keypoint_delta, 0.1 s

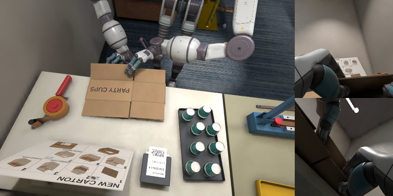R -205 781 578, -47 -1 -88, 3 -100 0, 7, tips 23 48 152, 31 76 155, 6 75 153. L -86 724 533, -66 48 -58, 5 80 60, 0, tips 22 -45 152, 27 -62 152, 6 -65 153. Base. Camera 784, 3 89 45, 100 -3 0

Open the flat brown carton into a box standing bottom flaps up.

R498500488499496500499505500t500500500m500500500 L500500500500500500500500500t505476491i502517492m501506496 B500500500
